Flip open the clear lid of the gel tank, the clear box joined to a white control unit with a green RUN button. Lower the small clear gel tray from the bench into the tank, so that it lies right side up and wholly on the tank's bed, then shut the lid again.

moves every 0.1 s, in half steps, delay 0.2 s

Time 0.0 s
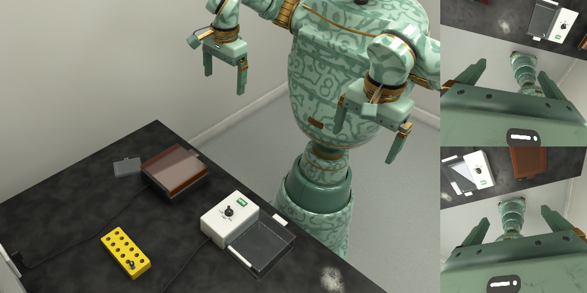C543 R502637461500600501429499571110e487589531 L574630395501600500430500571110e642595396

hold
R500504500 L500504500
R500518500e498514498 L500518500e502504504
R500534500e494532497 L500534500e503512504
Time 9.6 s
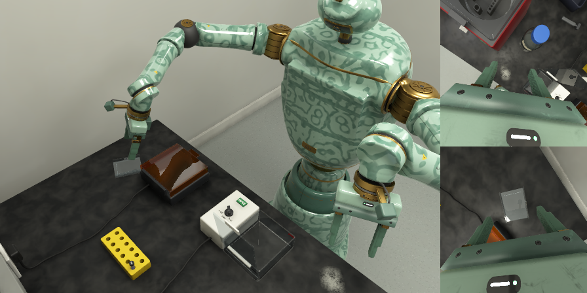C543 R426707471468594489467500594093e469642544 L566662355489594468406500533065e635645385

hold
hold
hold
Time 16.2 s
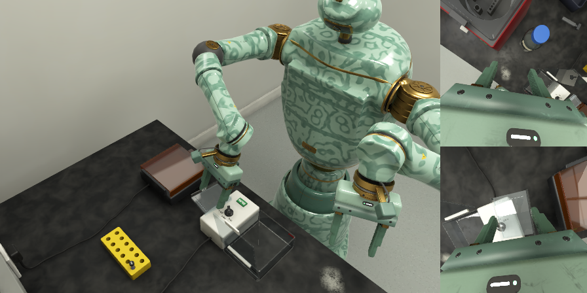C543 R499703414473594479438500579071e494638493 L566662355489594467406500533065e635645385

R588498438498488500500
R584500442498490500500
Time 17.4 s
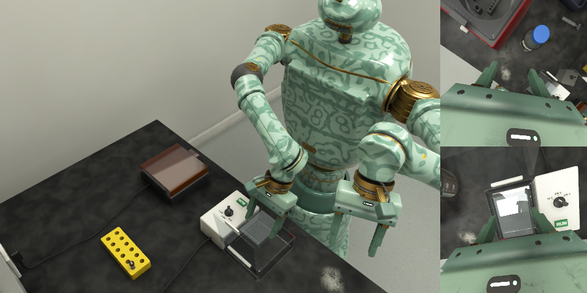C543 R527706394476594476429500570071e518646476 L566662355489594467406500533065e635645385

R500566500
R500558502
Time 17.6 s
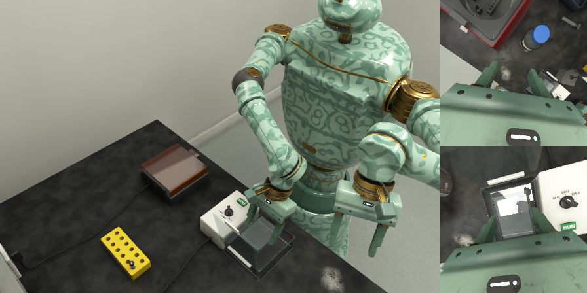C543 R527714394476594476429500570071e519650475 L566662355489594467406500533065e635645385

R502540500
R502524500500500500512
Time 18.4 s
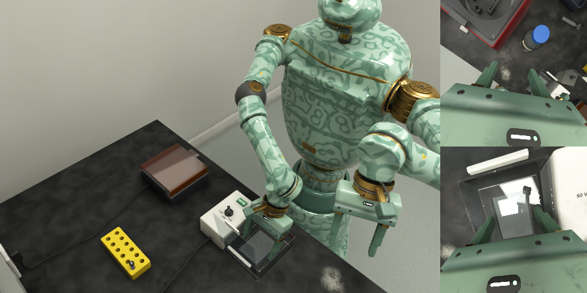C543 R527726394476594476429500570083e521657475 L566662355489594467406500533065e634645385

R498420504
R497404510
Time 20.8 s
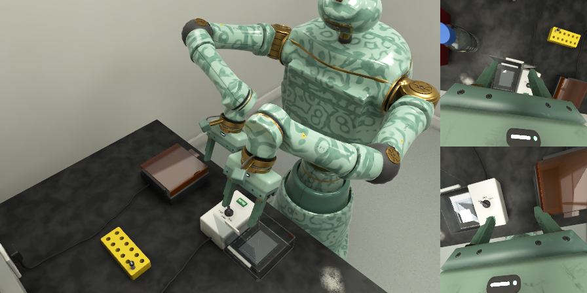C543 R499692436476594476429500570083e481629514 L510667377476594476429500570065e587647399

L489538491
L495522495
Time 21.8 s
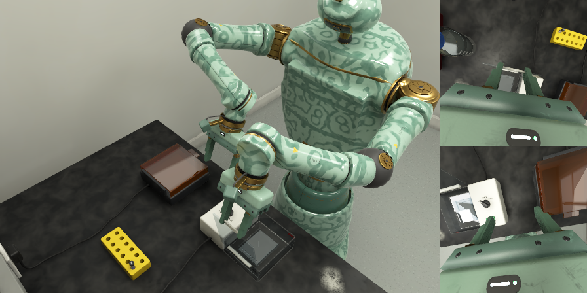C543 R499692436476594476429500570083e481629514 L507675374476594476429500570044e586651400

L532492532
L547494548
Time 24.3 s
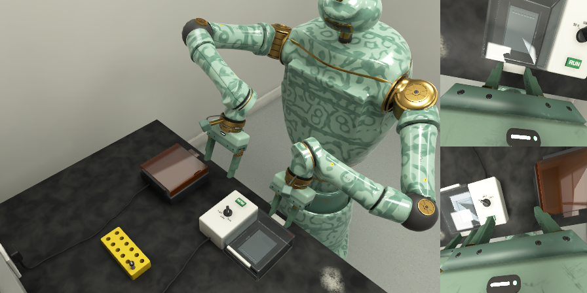C543 R499692436476594476429500570083e481629514 L542716410474593475429499571044e619680392

L502486500
L502454502500500500503
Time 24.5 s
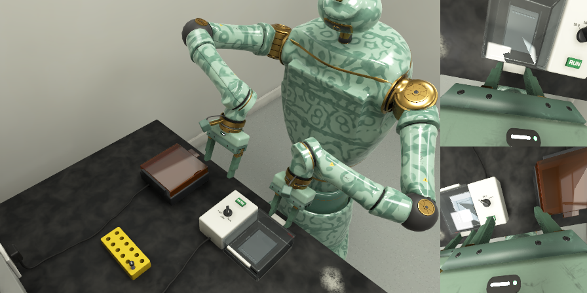C543 R499692436476594476429500570083e481629514 L542717410476594476429500570066e619681392

L504428502
L506410499500500500507
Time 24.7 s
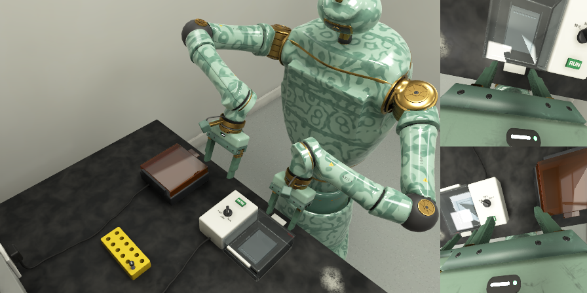C543 R499692436476594476429500570083e481629514 L543712410475594476429500570069e618677391

L509406493e494430485
L509408489500500498504e497434488
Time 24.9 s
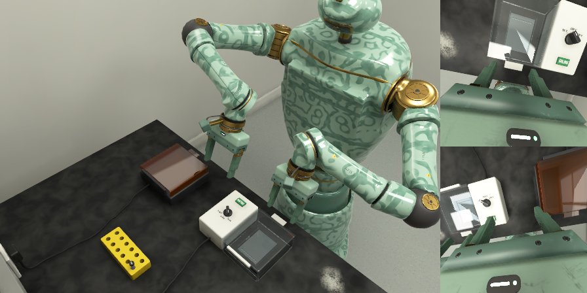C543 R499692436476594476429500570083e481629514 L543703410475594476429500570076e617670389

L507424489
L505446493
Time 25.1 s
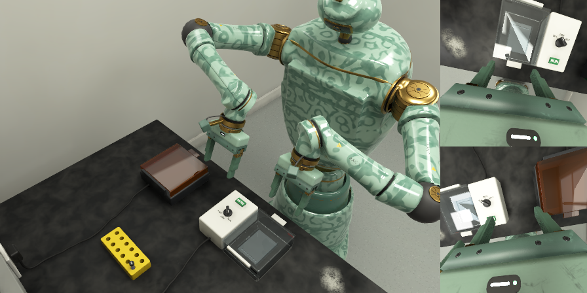C543 R499692436476594476429500570083e481629514 L544693409476594475429500570080e617662387

L504472497
hold
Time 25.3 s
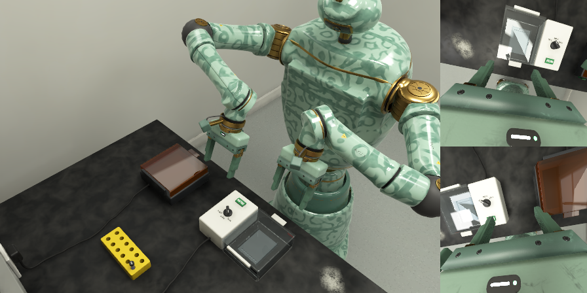C543 R499692436476594476429500570083e481629514 L545687408476594475429500570080e617657387

hold
L500500500
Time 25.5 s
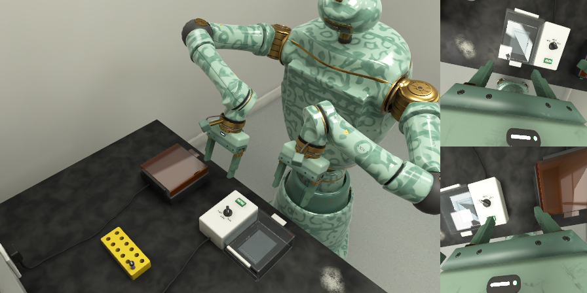C543 R499692436476594476429500570083e481629514 L545685408476594476429500570080e617656386

hold
hold
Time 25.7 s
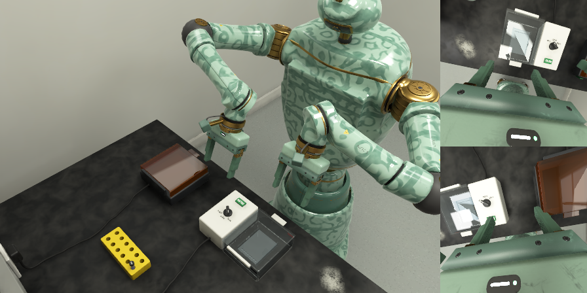C543 R499692436476594476429500570083e481629514 L545686407476594476429501570080e617656386

hold
hold
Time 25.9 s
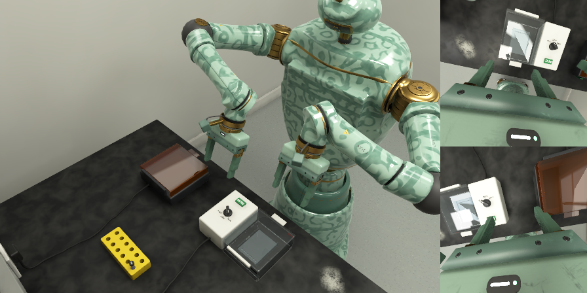C543 R499692436476594476429500570083e481629514 L545686407476594475429501570080e617656386

hold
hold
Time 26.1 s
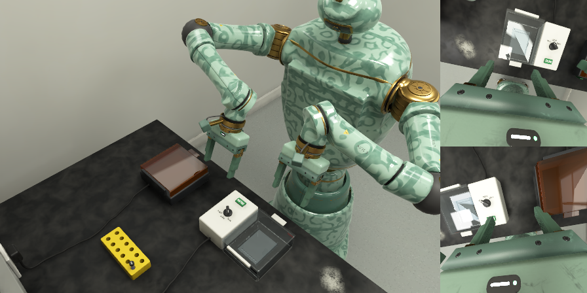C543 R499692436476594476429500570083e481629514 L545686407476594475429501570080e617656386

hold
hold
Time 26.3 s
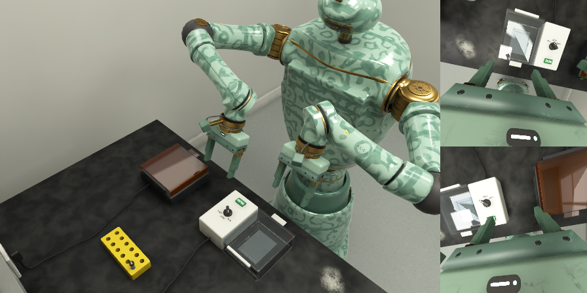C543 R499692436476594476429500570083e481629514 L545686407476594475429501570080e617656386

done
